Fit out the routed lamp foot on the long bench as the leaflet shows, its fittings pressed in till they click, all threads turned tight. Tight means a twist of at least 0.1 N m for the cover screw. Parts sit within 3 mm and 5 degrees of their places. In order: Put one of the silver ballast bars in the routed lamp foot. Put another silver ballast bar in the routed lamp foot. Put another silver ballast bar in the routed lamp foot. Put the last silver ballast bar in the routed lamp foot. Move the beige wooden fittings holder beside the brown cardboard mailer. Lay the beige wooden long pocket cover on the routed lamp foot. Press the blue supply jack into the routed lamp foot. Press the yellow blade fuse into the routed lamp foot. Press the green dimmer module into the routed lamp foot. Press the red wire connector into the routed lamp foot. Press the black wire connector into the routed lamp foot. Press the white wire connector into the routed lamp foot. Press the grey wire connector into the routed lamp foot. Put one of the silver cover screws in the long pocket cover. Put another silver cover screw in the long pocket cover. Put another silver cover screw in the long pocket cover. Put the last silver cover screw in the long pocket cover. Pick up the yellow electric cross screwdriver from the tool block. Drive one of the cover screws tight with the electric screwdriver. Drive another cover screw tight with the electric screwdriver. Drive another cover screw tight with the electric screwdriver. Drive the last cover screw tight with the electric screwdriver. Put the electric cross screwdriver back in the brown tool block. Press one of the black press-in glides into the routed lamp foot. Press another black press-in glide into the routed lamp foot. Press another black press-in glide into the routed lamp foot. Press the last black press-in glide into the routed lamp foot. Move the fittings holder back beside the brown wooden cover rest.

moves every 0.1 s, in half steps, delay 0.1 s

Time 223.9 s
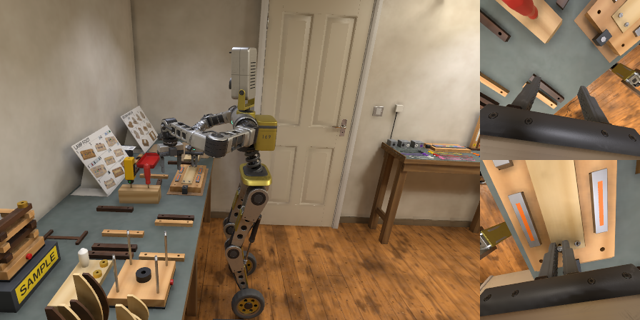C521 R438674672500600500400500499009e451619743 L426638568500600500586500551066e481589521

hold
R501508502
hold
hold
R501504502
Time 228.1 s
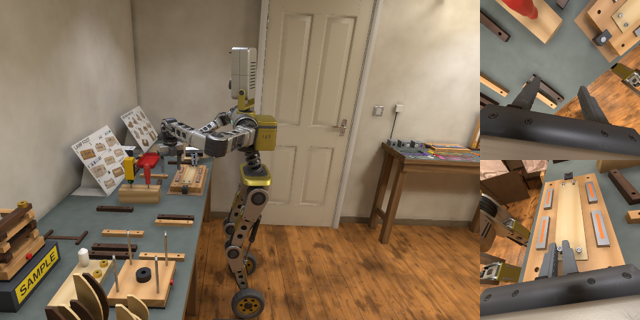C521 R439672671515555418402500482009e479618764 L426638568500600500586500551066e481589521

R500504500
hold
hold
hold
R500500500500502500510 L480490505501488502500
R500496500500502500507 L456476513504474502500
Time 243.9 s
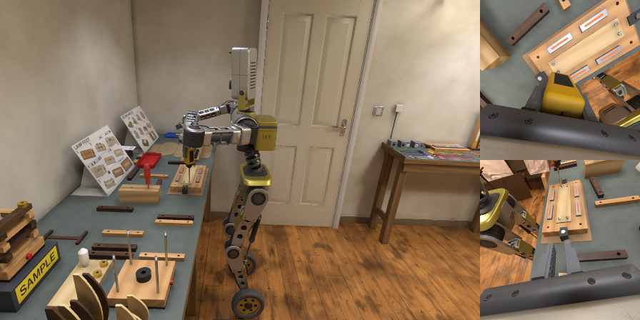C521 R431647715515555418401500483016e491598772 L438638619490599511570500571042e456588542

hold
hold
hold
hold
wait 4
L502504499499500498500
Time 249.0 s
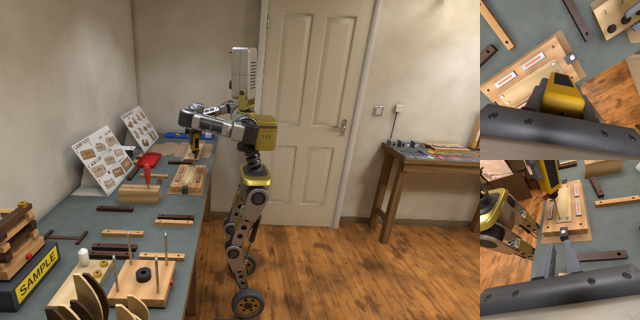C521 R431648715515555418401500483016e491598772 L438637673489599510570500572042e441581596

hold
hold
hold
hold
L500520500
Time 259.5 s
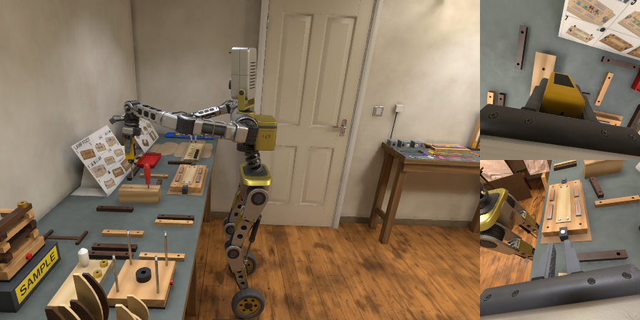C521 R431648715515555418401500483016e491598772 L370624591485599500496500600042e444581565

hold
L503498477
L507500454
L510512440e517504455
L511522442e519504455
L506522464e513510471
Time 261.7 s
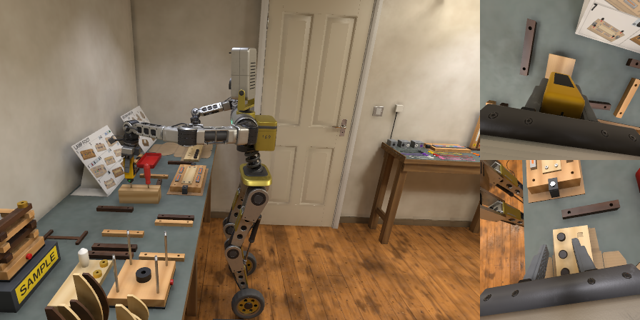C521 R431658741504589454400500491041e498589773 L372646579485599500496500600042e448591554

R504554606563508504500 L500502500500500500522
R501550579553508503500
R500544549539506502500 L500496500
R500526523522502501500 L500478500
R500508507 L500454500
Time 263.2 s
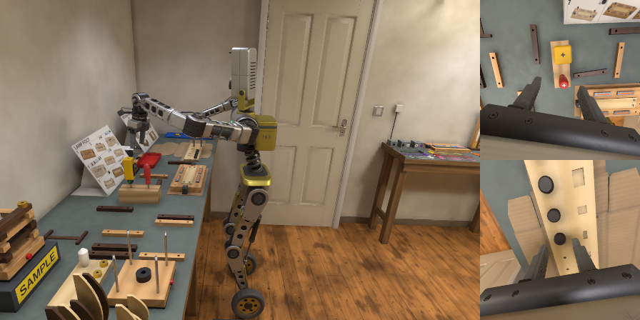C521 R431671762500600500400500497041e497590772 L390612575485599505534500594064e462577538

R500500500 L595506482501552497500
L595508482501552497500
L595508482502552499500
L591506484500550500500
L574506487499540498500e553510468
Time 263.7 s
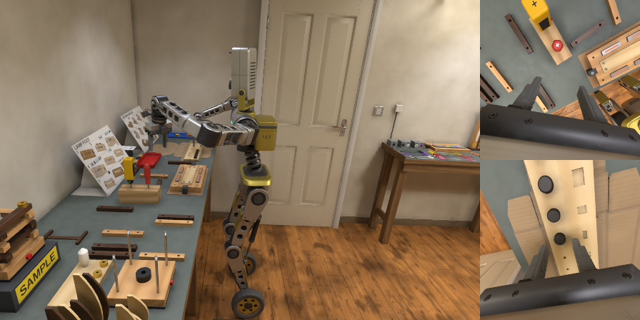C521 R431671762500600500400500497041e497590773 L415613571489599512573500568064e479582523

L553506491501528497500e539504479
L527502495501516497500
hold
L500502500
L500502500
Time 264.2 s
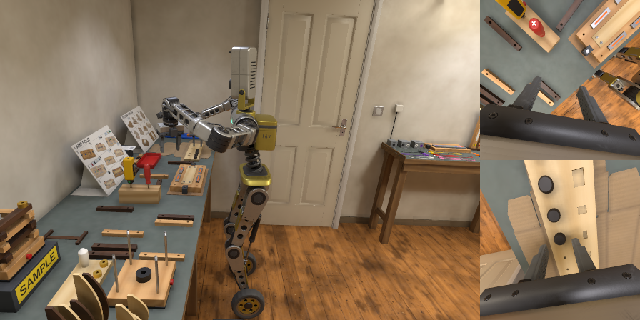C521 R431671762500600500400500497041e497589773 L425613569492599513584500554064e484583521

R500502500
R500514500
R500528500
R500534500
R500534500
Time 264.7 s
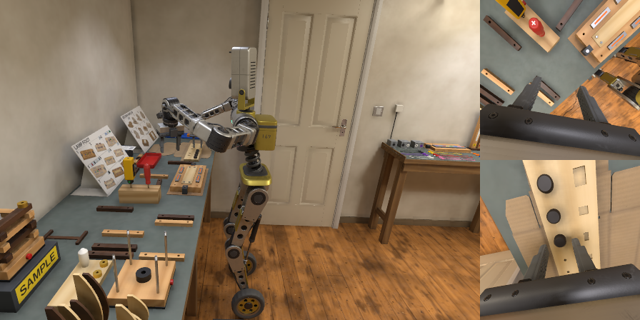C521 R431674762500600500400500497041e496591772 L425614569492599513584499554064e484583521

R500524500
R500512500
R500504500
hold
hold
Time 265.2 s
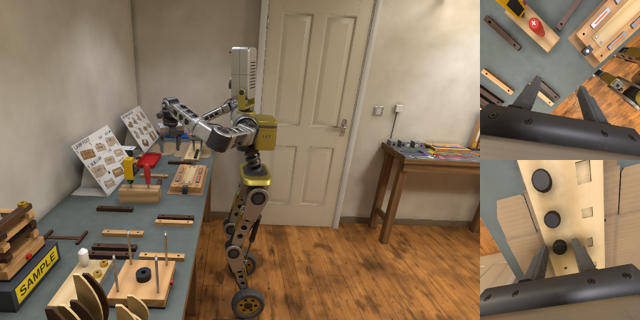C521 R431680762500600500400500497041e495593772 L425614569492599513584499554064e484583521

R500500500500500500471
hold
hold
hold
R500486500
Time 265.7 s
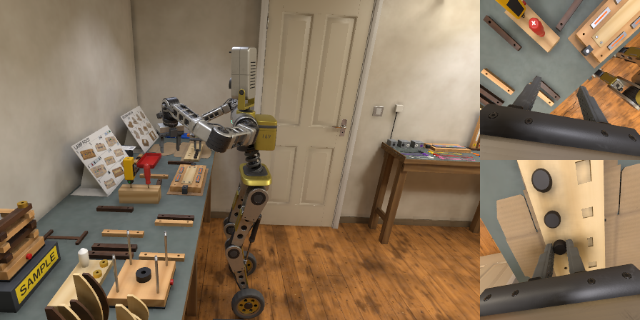C521 R431680762500600500400500498022e495593772 L425614569492599513584499554064e484583521

R500464500
R500444500
R500432500e520480502
R497432480
R495440447
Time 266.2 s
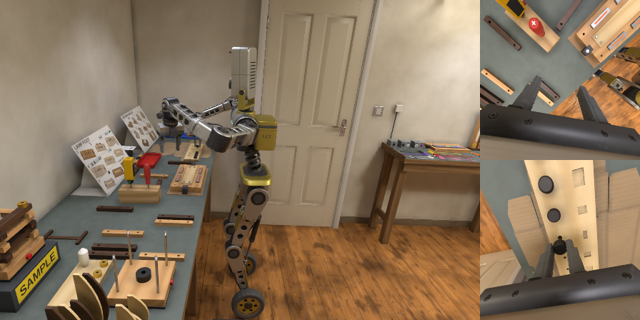C521 R431667762500600500400500498022e499588773 L425614569492599513584499554064e484583521

R495458419
R493476404
R493490396
R492496395
R492498395498502501500
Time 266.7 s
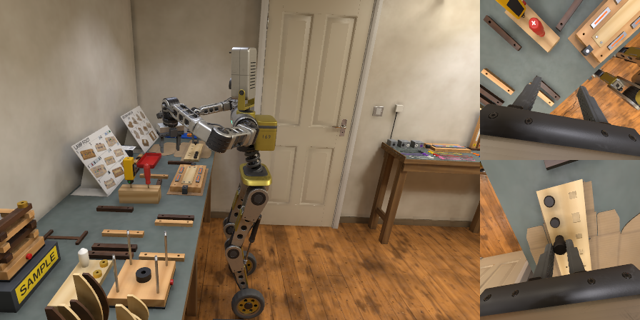C521 R429659738500600501400500497022e491597772 L425614569492599513584499554064e484583521

R492500395
R492500395
R490500396e425558462
R493500396
R493500396 L500500500
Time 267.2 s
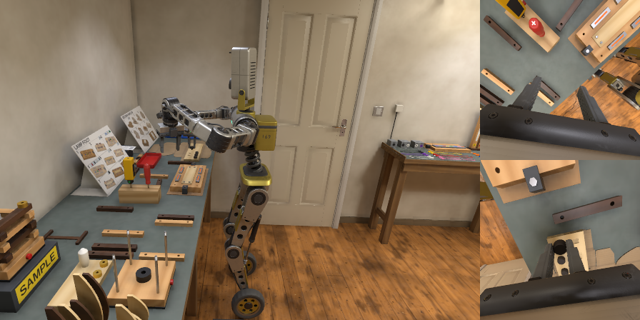C521 R427659710500600500400500498022e472613763 L425614569492599513584500554064e484583521

R492500395
R492498395e422526433
R493500396e423500435
R493498396e424482434
R492498395e430486423
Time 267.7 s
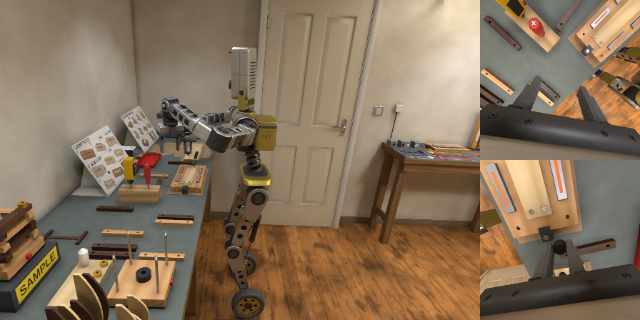C521 R425659682500600500400500498022e451617745 L425614569492599513584500554064e483583521

R492498395e435488418
R493500396e443486415
R493500396e452492410
R493498396
R492498395
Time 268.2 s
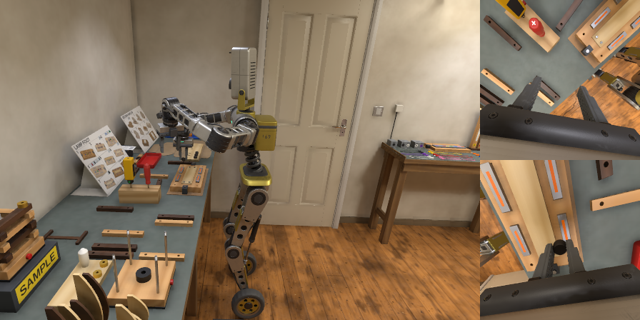C521 R423658653500600500400500498022e436615720 L425614569492599513584500554064e483583521

R492500395
R493500396
R493502396
R493506396
R494518405
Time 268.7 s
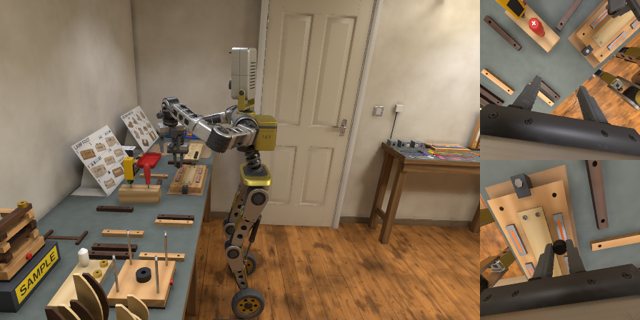C521 R422659625500600500400500498022e433614692 L425614569492599513584500554064e483583521

R494532422
R494538448
R497534476
R498528497
R499530503
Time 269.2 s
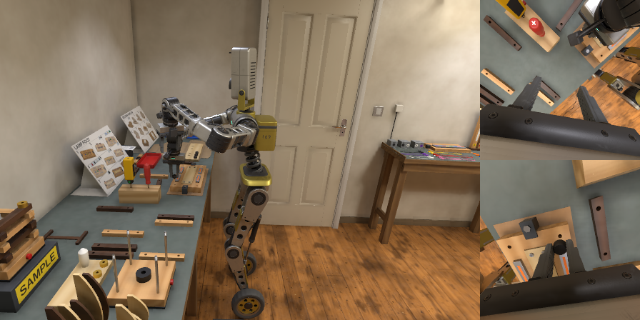C521 R420666610500600500400500498022e435616681 L425614569492599513584500554064e483583521

R501526502
R500512500
hold
hold
hold
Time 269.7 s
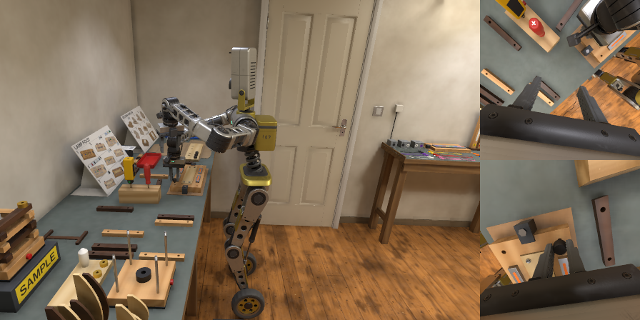C521 R420670610500600500400500498022e436617681 L425614569492599513584499554064e483583521

R500508500
R500516500
R500522500
R500520500
R502520499
R500520500
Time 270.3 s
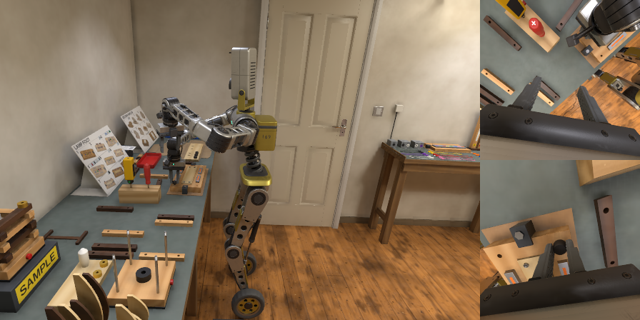C521 R420674610500600500400500498022e437619681 L425614569492599513584499554064e483583521

R500520500
R500526500
R500528500
R500526500
hold
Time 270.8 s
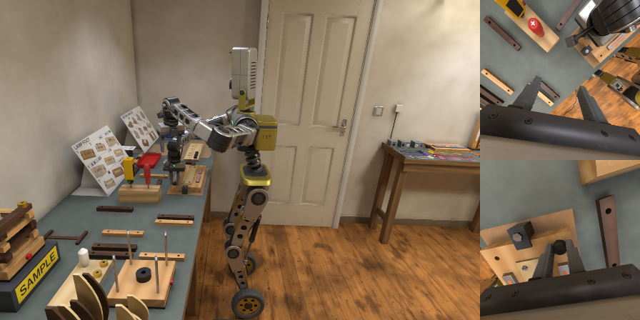C521 R420676610500600500400500498022e437619680 L425613569492599513584500554064e483583521

hold
R500514500
R500504500500502500510
R500502500
R500500500500500500500
hold
R500494500
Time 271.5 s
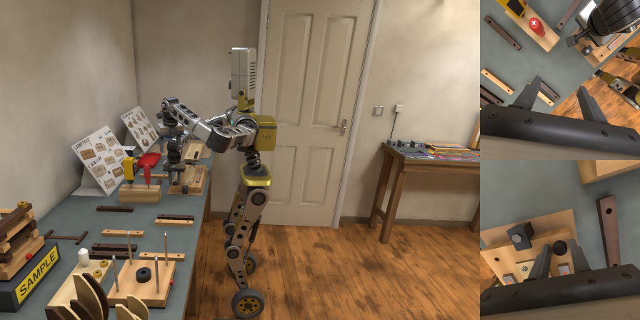C521 R420676610500600500400500499032e437619681 L425614569492599513584499554064e483583521

R499476498
R500458500
R500460500
R501472506500500500503
R501468537e492500537
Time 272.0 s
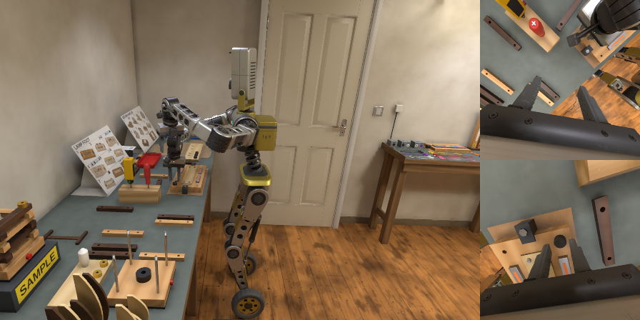C521 R420669610500600500400500499032e435616681 L425613569492599513584500554064e483583521

R504462572500500500505e487500571
R507472596
R509488602502500499504
R509498607
R509502607
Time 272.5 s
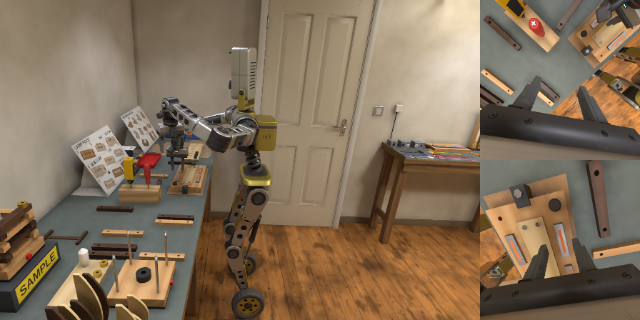C521 R422662632499600500400499499042e434616705 L425614569492599513584499554064e484583521

R509504607
R509504607
R509504607
R509504607
R509502607
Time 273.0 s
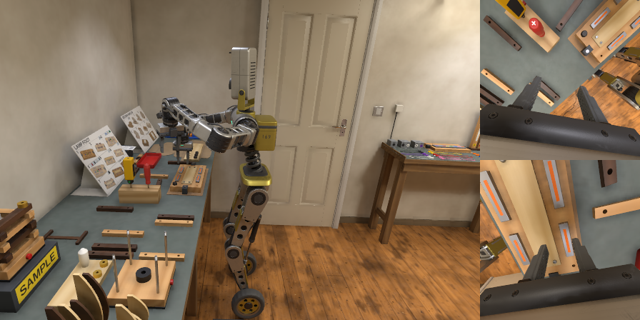C521 R424663661499600500400499499042e442615733 L425614569492599513584499554064e484583521

R509502607
R508502605
R508504605
R508504605
R509502607
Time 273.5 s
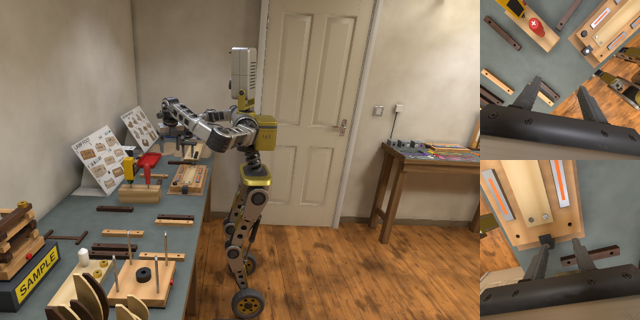C521 R426663687500600500400500499042e456611752 L425614569492599513584499554064e484583521

R509502607
R508502605
R508502605
R509504607500498500500
R509504607
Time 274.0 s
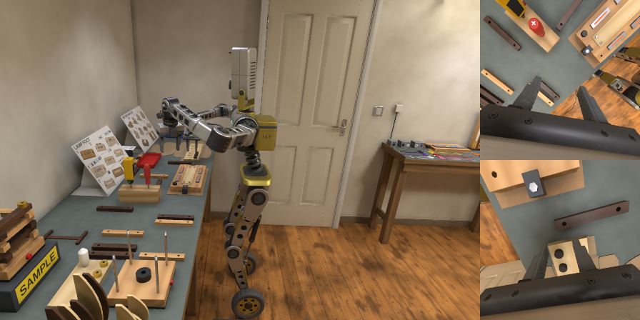C521 R429664718500600500400500498042e482601769 L425614569492599513584499554064e484583521

R509506607500500500500
R508512605
R507520599
R505528574
R505530546
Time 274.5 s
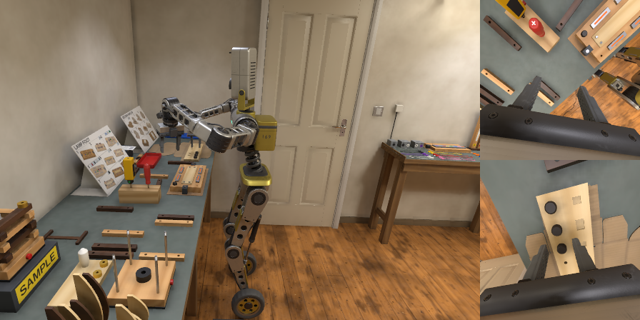C521 R431667746500600500400500498042e496593772 L425614569492599513584499554064e484583521

R502520522
R500508507
hold
hold
R499514498
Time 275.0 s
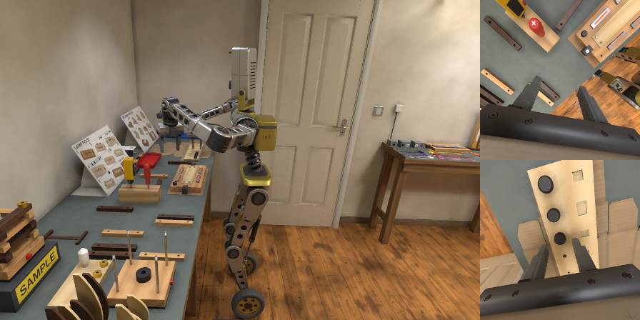C521 R431671750500600500400500498042e496593773 L425614569492599513584499554064e484583521

R499528498
R500536500
R500536500
R500524500
R502512499
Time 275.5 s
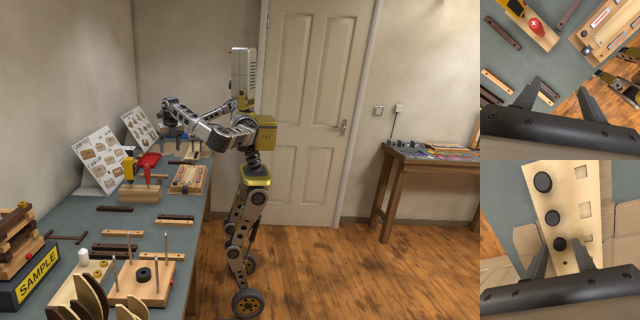C521 R431679750500600500400500498042e494595772 L425614569492599513584499554064e483583521

R500504500
hold
R500500500500500500471
hold
hold
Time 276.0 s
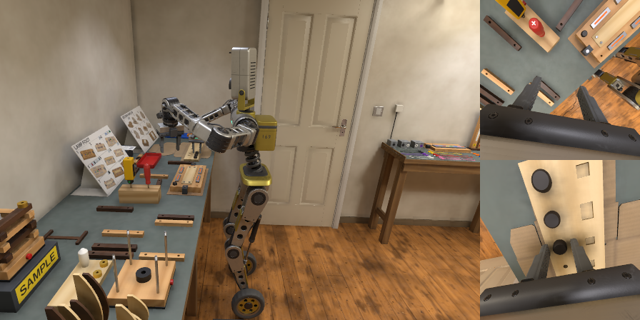C521 R431680750500600500400500498023e494596772 L425614569492599513584499554064e483583521

hold
R500496500
R500476500
R500454500
R500436500
R501430494
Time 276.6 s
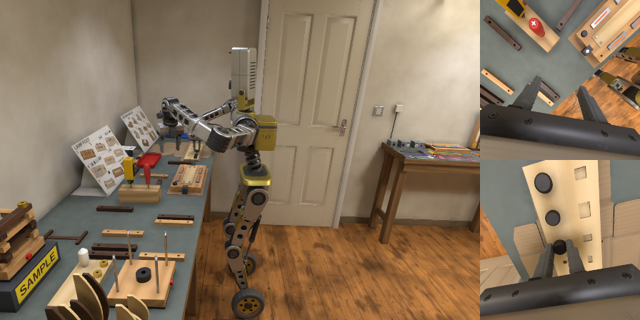C521 R431675750500600500400500498022e495594772 L425614569492599513584499554064e483583521

R504436465
R508448432
R512468408
R513484398
R515494397
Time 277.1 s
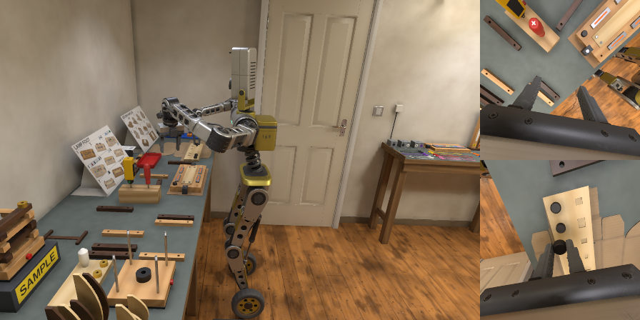C521 R433660737500600500400500498022e495593772 L425614569492599513584499554064e483583521

R515498397
R513498396e432532481
R513500396e426532475
R512500397e416534462
R513500396e413540454
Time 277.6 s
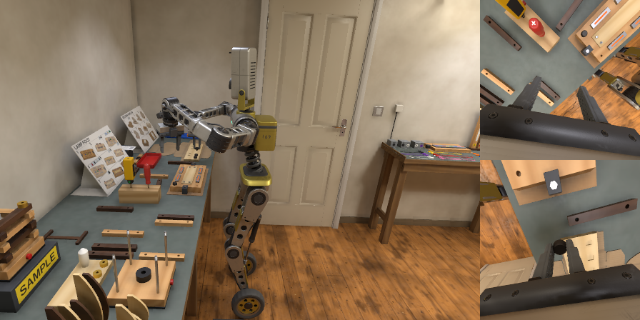C521 R437659709500600500400500498022e479601768 L425613569492599513584500554064e483583521

R513498396
R513498396
R515500397
R515500397
R513500396
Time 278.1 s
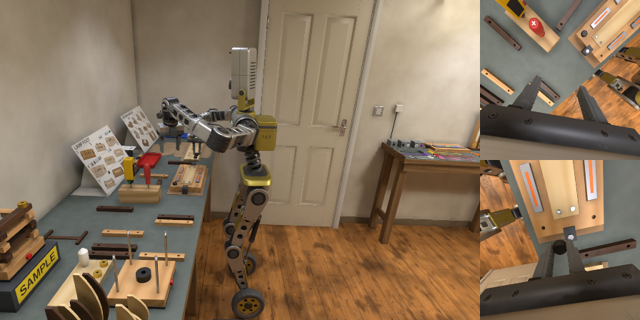C521 R441658679500600500400500498022e451614746 L425614569492599513584500554064e483583521

R513498396e432508404
R513498396e437492398
R513498396e447490394
R513498396e454480394
R513498396e466482394
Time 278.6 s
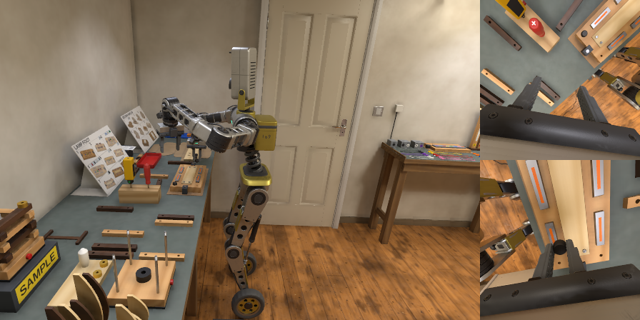C521 R445658650500600501400500498022e435613718 L425614569492599513584500554064e483583521

R515500397e478494396
R515502397
R515504397
R514510400
R512524413
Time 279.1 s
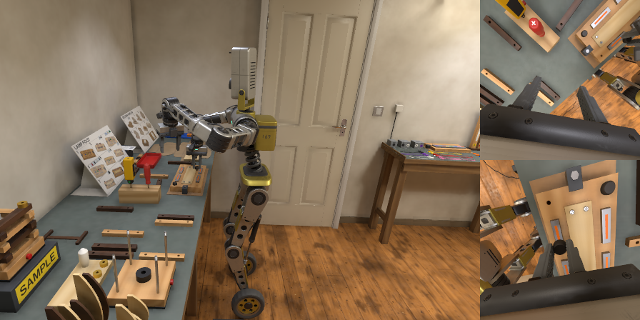C521 R449659623500600501400500498022e433612689 L425614569492599513584499554064e483583521

R509536431498502501500
R503536463
R500530488
R500530500499500498500
R499528503
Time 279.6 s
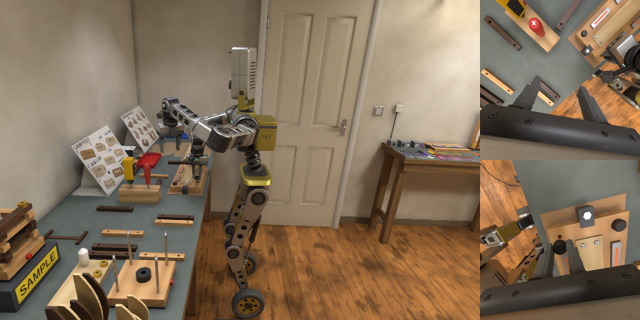C521 R450667610500600500400500499022e436616681 L425614569492599513584500554064e483583521

R499518503
hold
R500500500
hold
R500502500
R500508500
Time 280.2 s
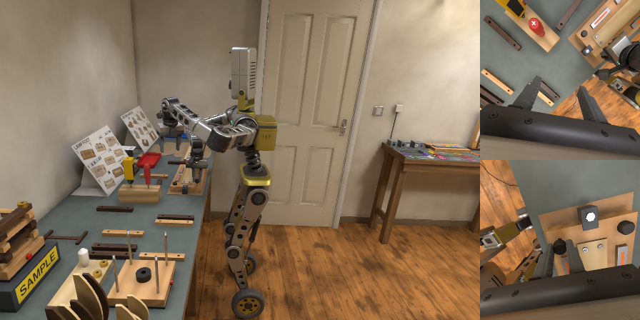C521 R450670611500600500400500499022e436617681 L425614569492599513584499554064e484583521

R500516500
R500520500
R500520500
R500520500
R500520500
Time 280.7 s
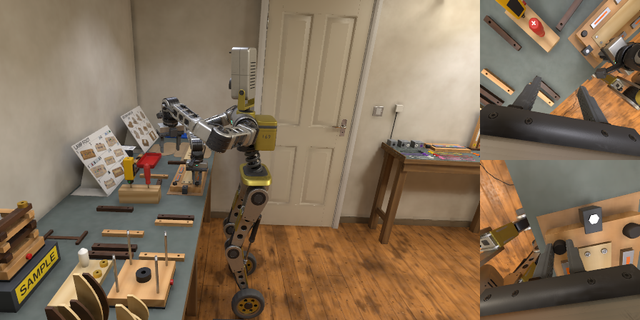C521 R450675611500600500400500499022e437619681 L425614569492599513584499554064e484583521

R500520500
R500524500
R500526500
hold
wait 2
R500512500
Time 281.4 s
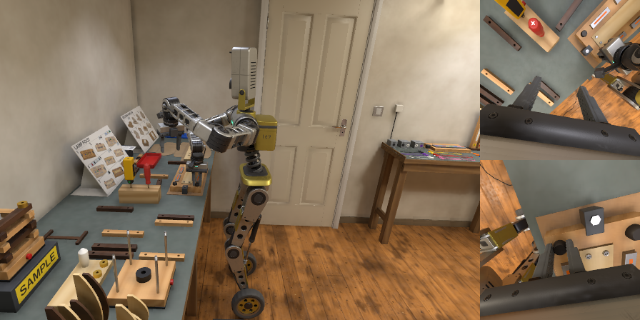C521 R450676611500600500400500499022e437619681 L425614569492599513584500554064e484583521

R500504500500500500510
R500500500
hold
hold
R500496500
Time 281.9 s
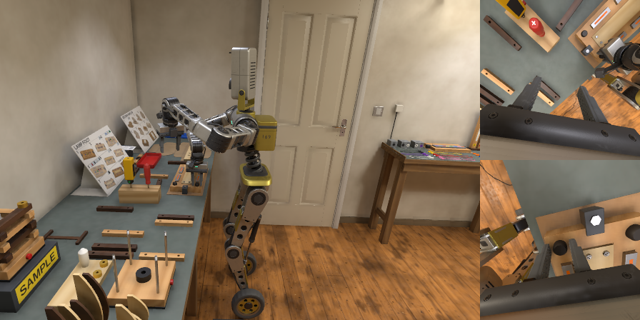C521 R450676611500600500400500499032e437619681 L425613569492599513584499554064e484583521

R500476500
R500458500
R500462500
R499472506500500500503
R494468536
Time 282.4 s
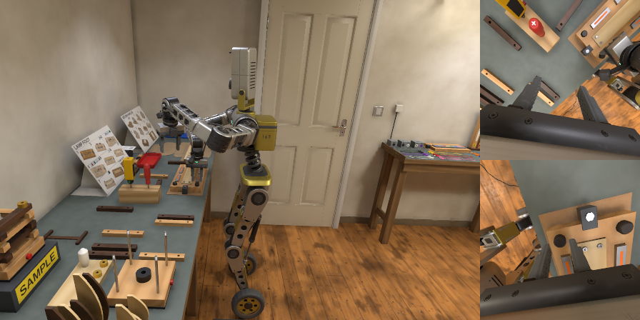C521 R450669611500600500400500499032e436616681 L425613569492599513584499554064e483583521

R487462571500500500505
R485472594
R485488603502500499503
R485498605
R482502605
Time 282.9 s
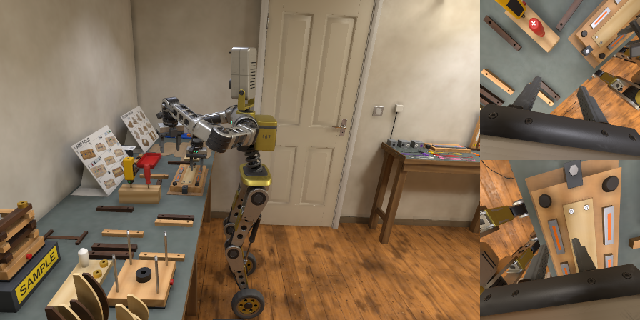C521 R447662635500600500400500499042e433613706 L425614569492599513584499554064e484583521

R482504605
R485504605
R485504605
R483504606
R482504605
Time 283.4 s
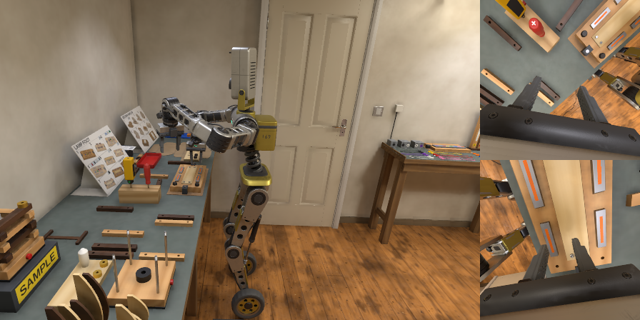C521 R442663664500600500400500499042e442610736 L425614569492599513584499554064e484583521

R484504604500498500500
R485502605
R483502606
R482502605
R482504605
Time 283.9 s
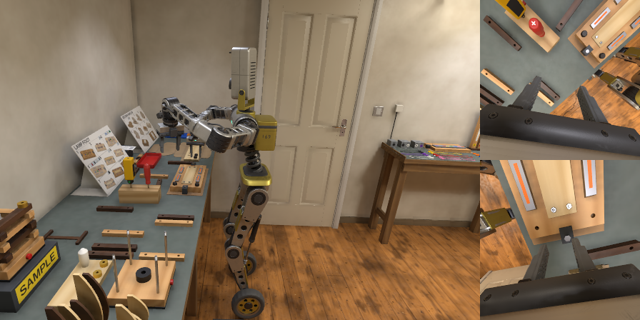C521 R437664692500600499400500498042e463604760 L425614569492599513584499554064e484583521

R483506606
R483508606
R484512604
R485518598
R489528575
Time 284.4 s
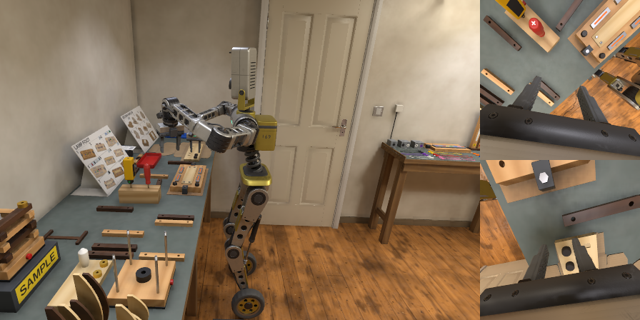C521 R433666717500600499400500498042e480599769 L425614569492599513584499554064e484583521

R493532546
R496522521
hold
hold
hold
hold
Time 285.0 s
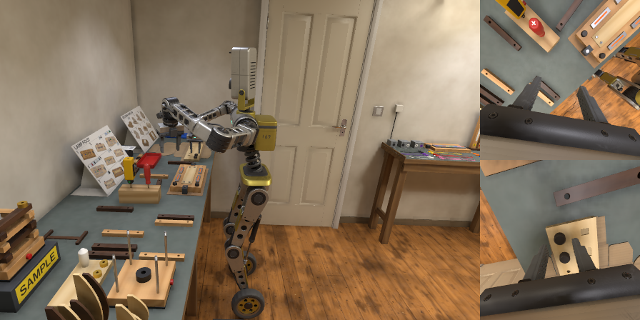C521 R432671726500600500400500498042e486598771 L425614569492599513584499554064e484583521

R499514498
R502528499
R503536501
R500534500
R500524500
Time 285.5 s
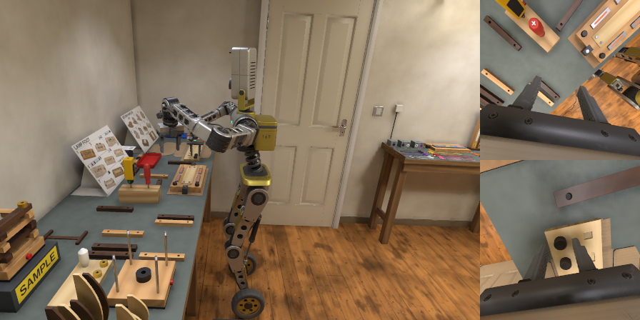C521 R432677726500600500400500498042e485599770 L425614569492599513584499554064e484583521

R499512498
R500506500
hold
hold
R500498500500500500471
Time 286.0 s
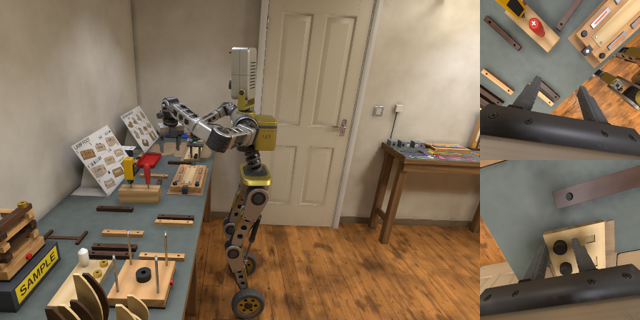C521 R432680726500600500400500498042e484600770 L425614569492599513584499554064e484583521

hold
hold
hold
R500496500
R500478500
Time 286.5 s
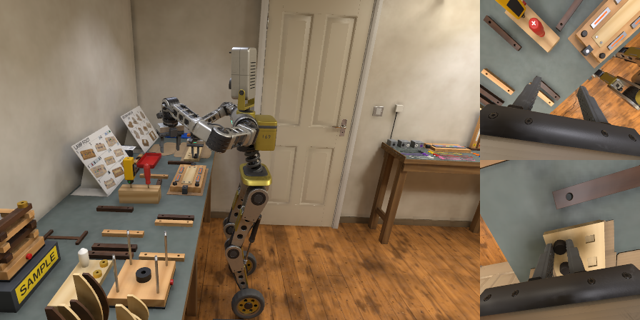C521 R432679726500600500400500498022e484600770 L425614569492599513584499554064e484583521

R500454500
R500436500
R499430494
R492436467
R482448436
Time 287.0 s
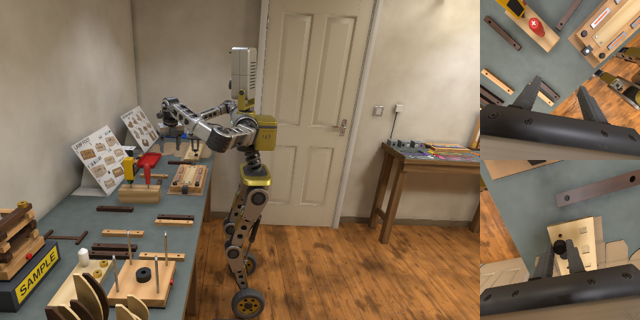C521 R431664723500600499400500498022e485598770 L425613569492599513584500554064e484583521

R476466414e422512473
R473482406
R474492404
R474498401
R474502401
